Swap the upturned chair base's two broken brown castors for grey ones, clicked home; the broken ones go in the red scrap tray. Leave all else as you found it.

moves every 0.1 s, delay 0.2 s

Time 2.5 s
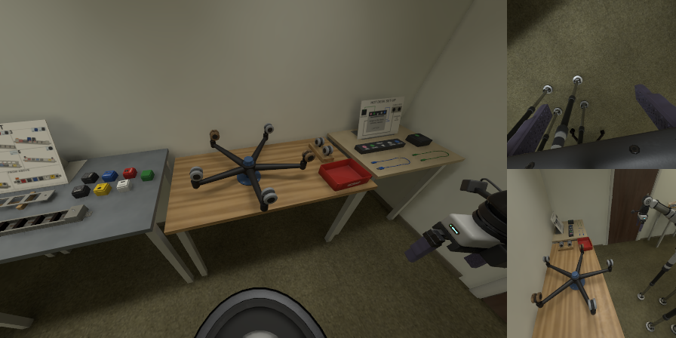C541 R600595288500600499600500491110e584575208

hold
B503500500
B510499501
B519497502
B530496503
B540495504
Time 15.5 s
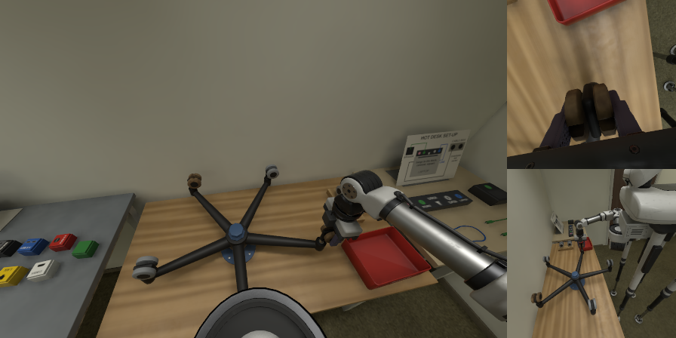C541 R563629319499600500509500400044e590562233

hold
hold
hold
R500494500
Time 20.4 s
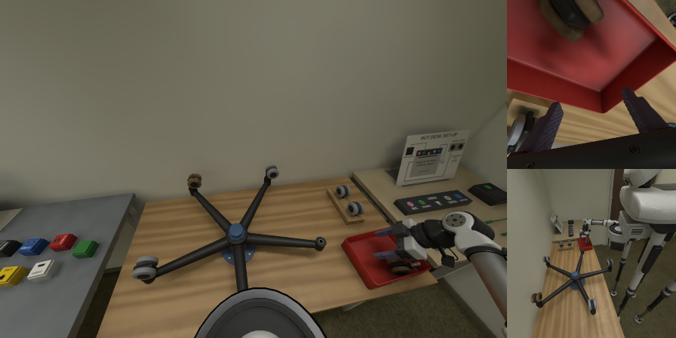C541 R611644323468592523441499420079e591582229

R505492558488530491500e504470561
R505496557487531493500
R505497555486530494500
R504499547488526495500
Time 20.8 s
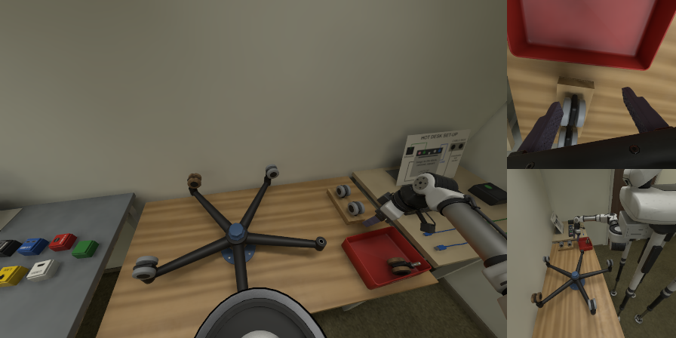C541 R613638346490598516412499452079e593570254

R502500535491520497500
R501500519495511498500
R501500506498504499500
R501500500
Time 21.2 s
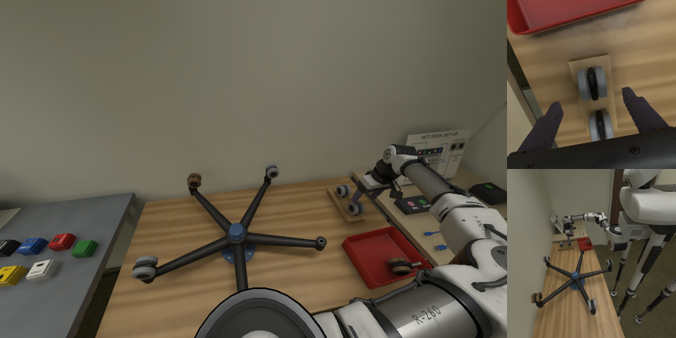C541 R614637363499600503401499484079e589569276

hold
R500503499
R498513495500499500500e502502495
R496525491500498500500e504508491
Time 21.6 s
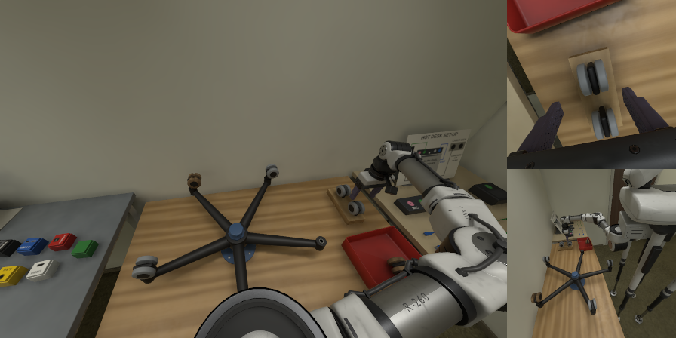C541 R614637364500600502401500486079e589569276

R497536492e503514492
R499542495500499500486e502521499
R499537499e500520502
R499526500e500513502
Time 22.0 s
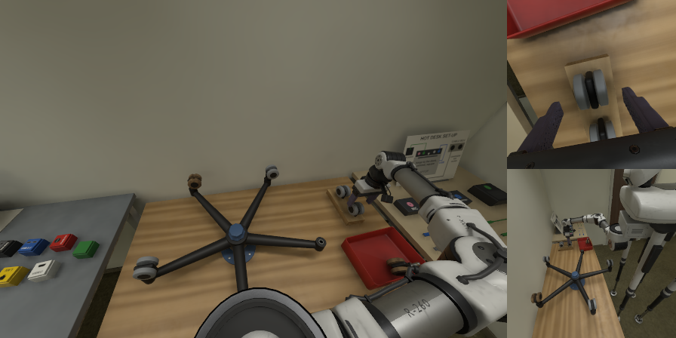C541 R613649361500600502401500484079e590575274

R500514500
hold
hold
R500500500500500500460
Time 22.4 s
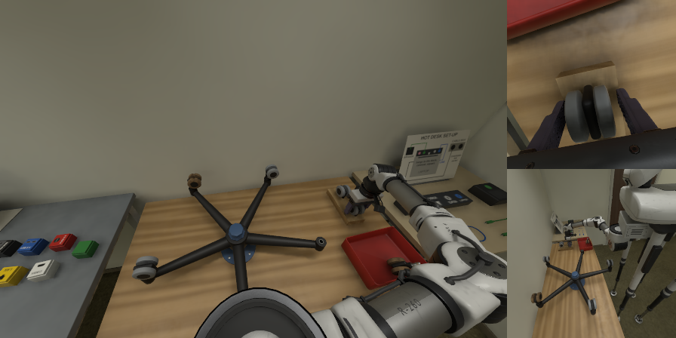C541 R613659361500600502401500483065e590579275

R500500500500500500460
R500500500500500500460
R500500500500500500490
R500500500500500500490
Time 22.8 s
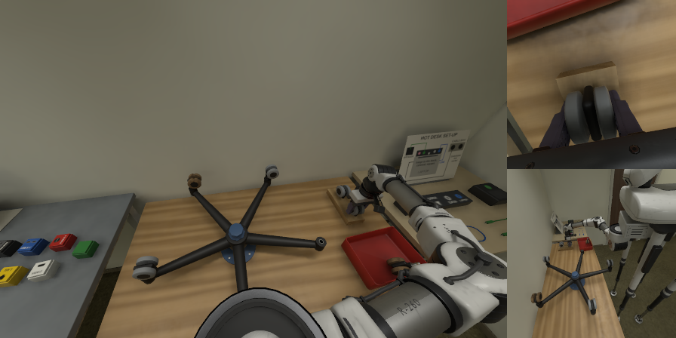C541 R613659361500600502401500483044e590579275

R500500500500500500490
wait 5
R500491500
R499482499500499500500
R494469494500494500500
R486462488500487500500e504477483
R475461478500479500500e505473472
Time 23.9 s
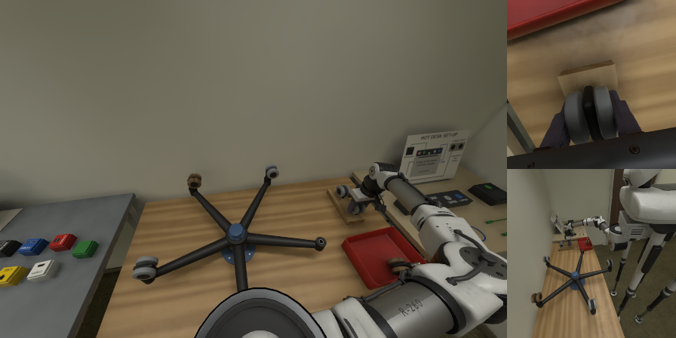C541 R613654360500600502402500482044e590575273

R466467471500474500500e504474465
R461472466499471500500e503479463
R460473465499470500500e501481465
R459473465499470500500e499481465
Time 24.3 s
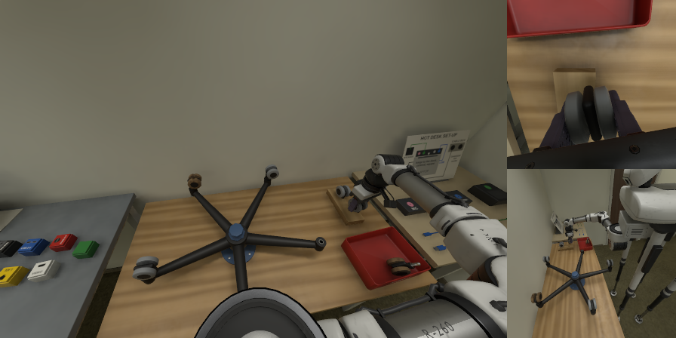C541 R602639351500600502412501453044e592565259

R459474465499471500500e497481468
R459475465499471500500e496484469
R459476465499470500500e495485470
R459477464499470500500e494487471
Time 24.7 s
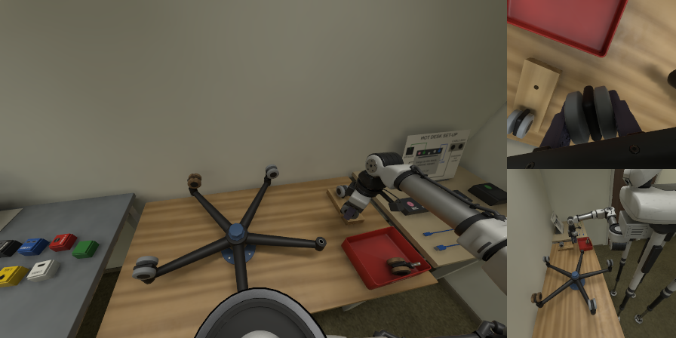C541 R585629337500600501439501421044e591557245

R460479465499471500500e493488473
R465484470499476500500e495494478
R473490477499481500500e496497484
R485495487499489501500
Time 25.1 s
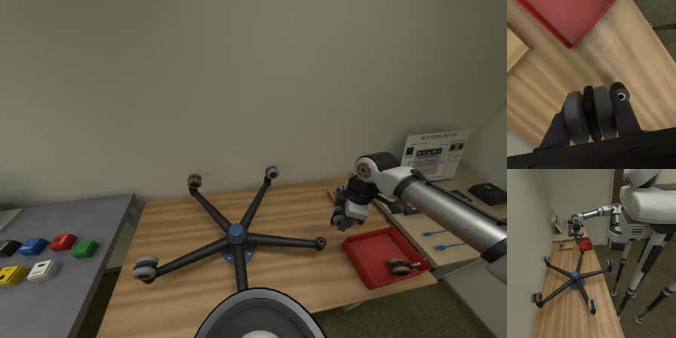C541 R569619323501600501476501403044e588552234

R494499495
hold
hold
R501511500
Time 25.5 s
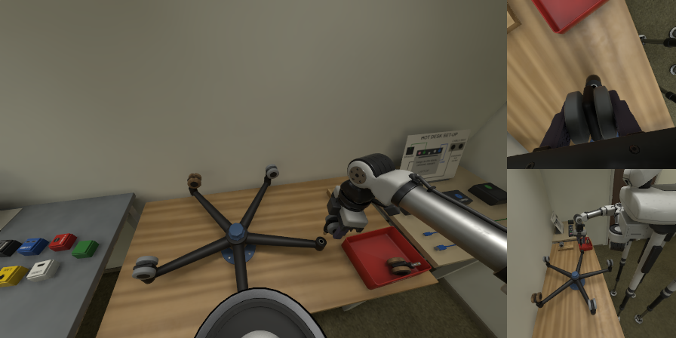C541 R563617318500600500489500401044e588552232

R502522499
R502526499
R501523500
R500519500
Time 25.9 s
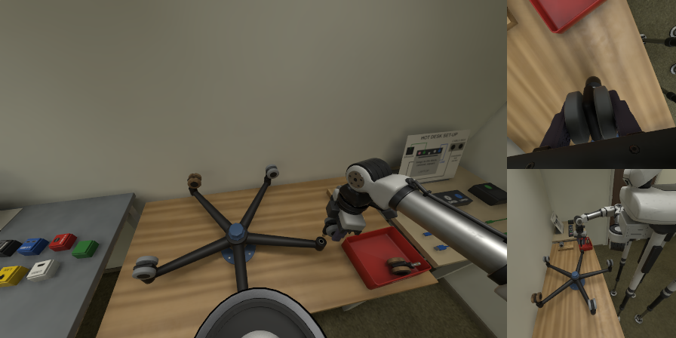C541 R563623318500600499488499401044e589556232

R500514500
R500508500
R500503500
hold
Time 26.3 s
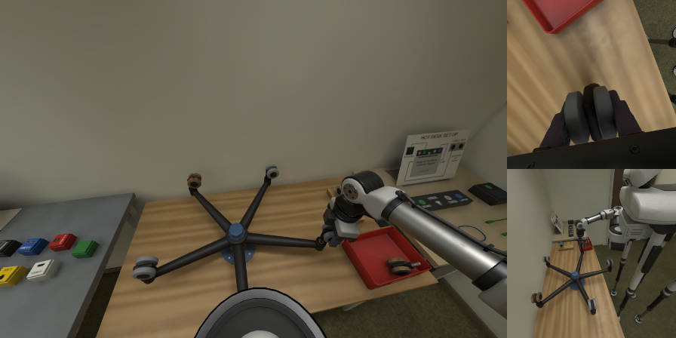C541 R564630318500600499489499401044e590559233

hold
R500505500e500499501
R500510500
R500512500
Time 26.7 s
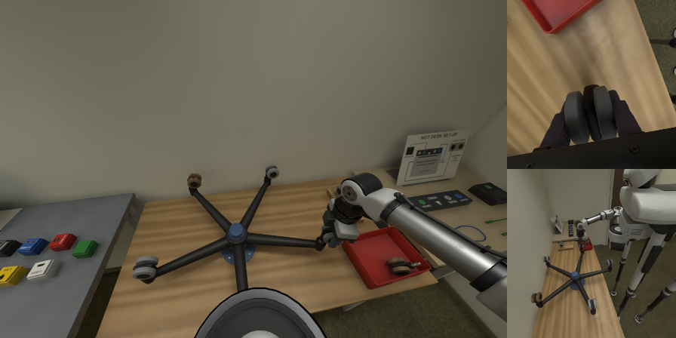C541 R564632318500600500489500401044e590559233

R500511500
R500509500
R500511500
R500511500500500499500
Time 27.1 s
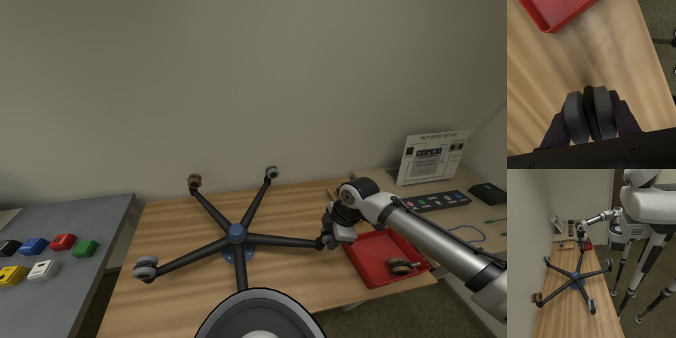C541 R564635318499600500489500401044e590561234

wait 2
R500504500
R500498500
R500497500
R500496500
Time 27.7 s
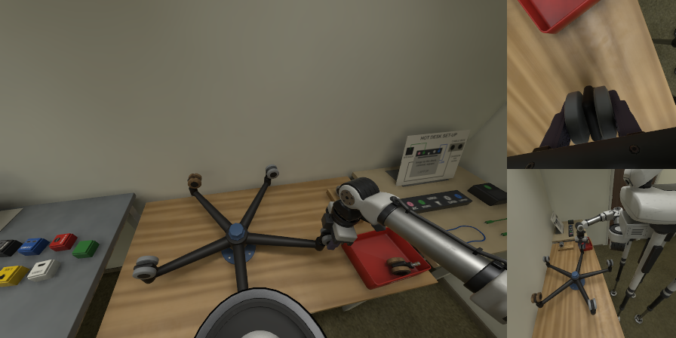C541 R564634318500600500489500401044e590561233

hold
hold
R500497500500500500514
hold
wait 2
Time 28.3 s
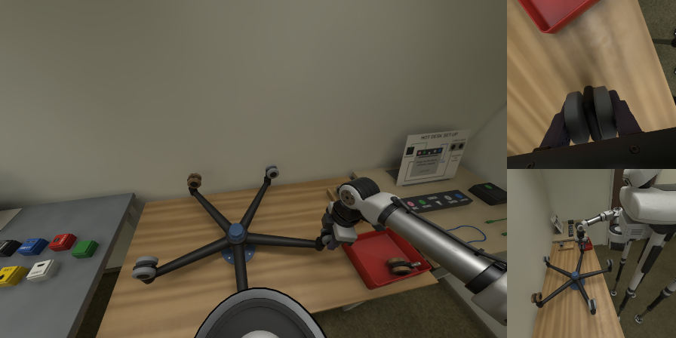C541 R564634318500600500489500401044e590561233

hold
hold
R500494500500500500521
R500481500
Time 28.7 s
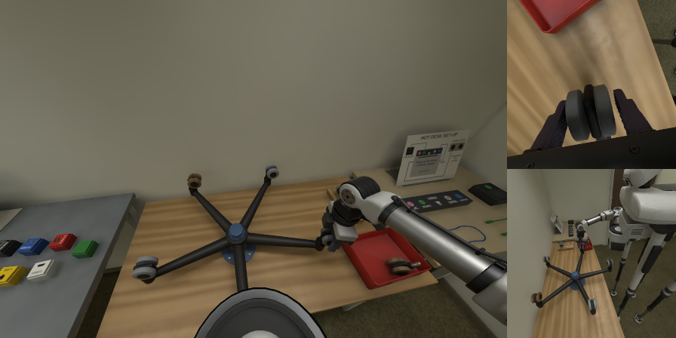C541 R564634318500600500489500401058e590560233

R497467501e495481499
R492455503500499500500e494475502
R482454508500497500500e495476511
R469462515500497500500e497478525
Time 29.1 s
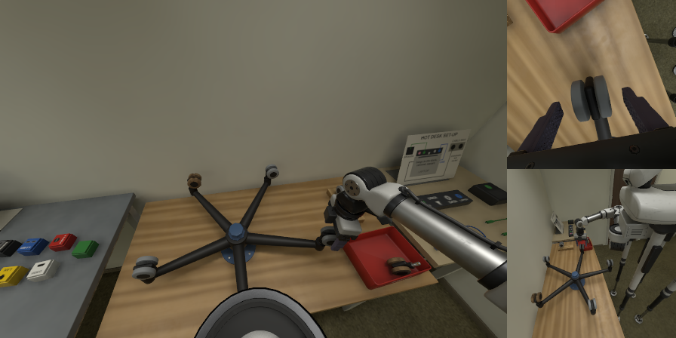C541 R562621319500600500489500401079e588554232

R458474520499497500500e502491538
R452483522499497500500e504501548
R450490523500497500500e501500551
R449493524500497500500
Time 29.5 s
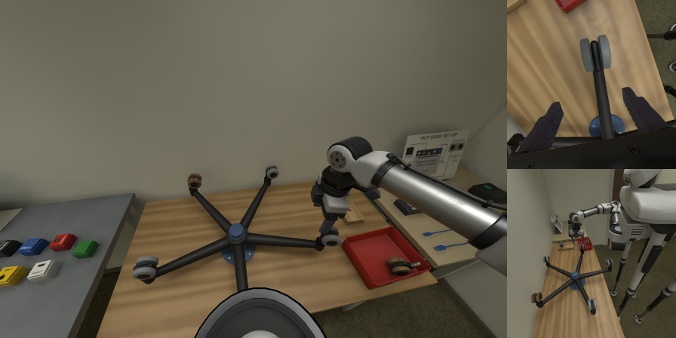C541 R547609326500600500493500400079e589549246

R448496524500497500500e494500556
R448499524500497501500e492509559
R449501525500497501500e487506558
R449501524500497500500e480497556
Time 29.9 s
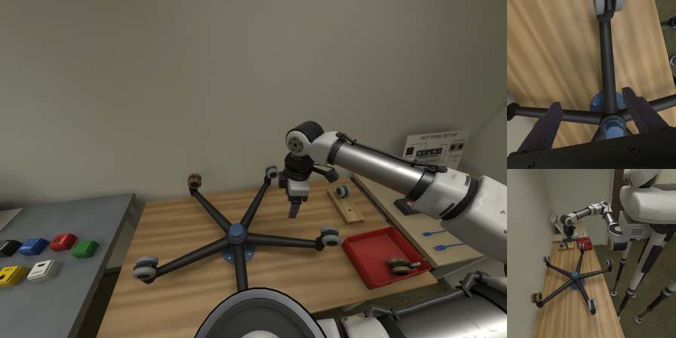C541 R525607336500600500497500400079e586549270

R449502524501497500500e474493553
R448503524501497501500
R449504525501497501500
R449504525500497500500
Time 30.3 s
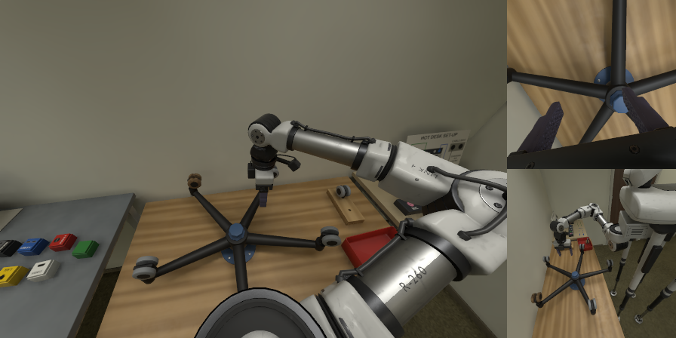C541 R504608346500600500502500400079e576547292

R449505524500497500500
R448505524e460499541
R449505524501497501500e458499537
R449505525501497501500
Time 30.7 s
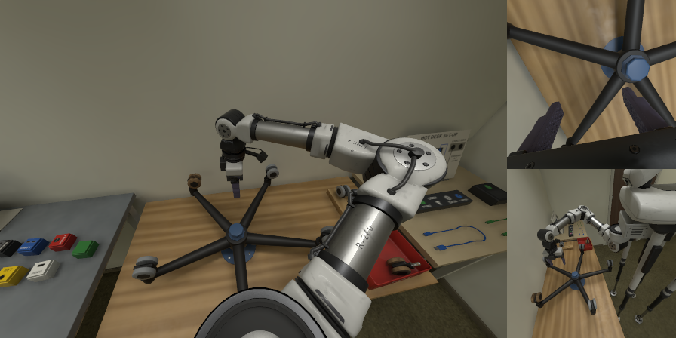C541 R483610357501600499505499400079e560547312

R449505524501497501500
R449506524501497500500
R449505525501497500500e450507527
R448505525500497501500e449507523
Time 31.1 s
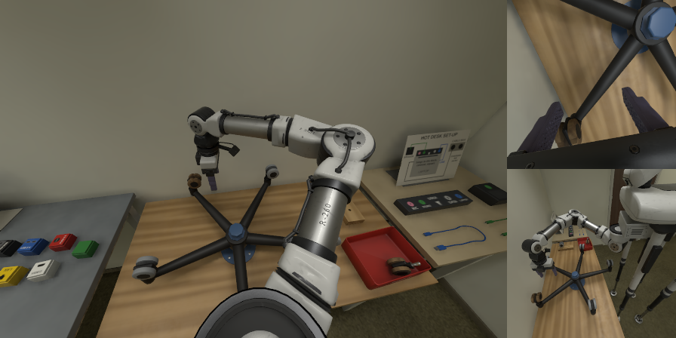C541 R461612367501600500510500400079e542550326

R454504522500497501500
R463503518
R476501512501499500500
R489500506
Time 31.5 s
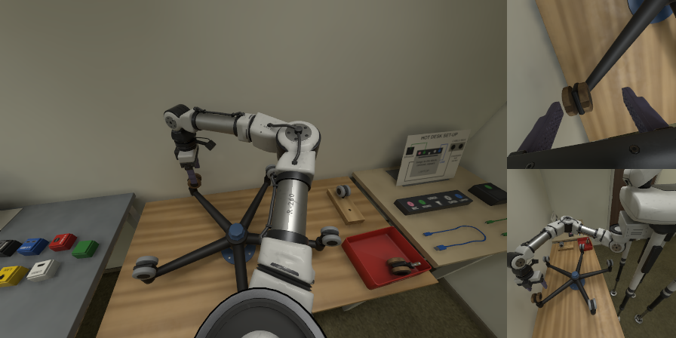C541 R442614376500600499513499401079e522553334

hold
hold
hold
R500512506500498501500
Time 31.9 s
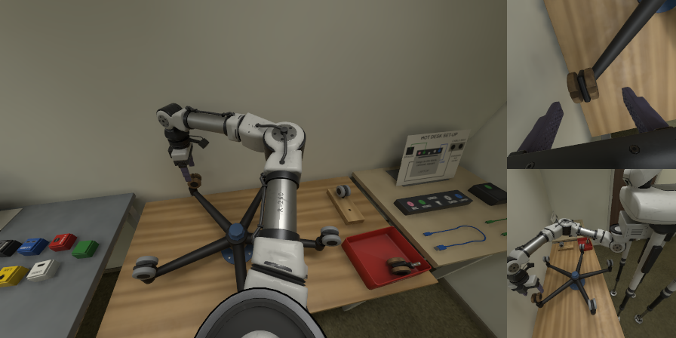C541 R439614377501600500514500401079e519554335

R499525511500497501500
R499538510e497518505
R499542505500498500486e498517504
R500536501
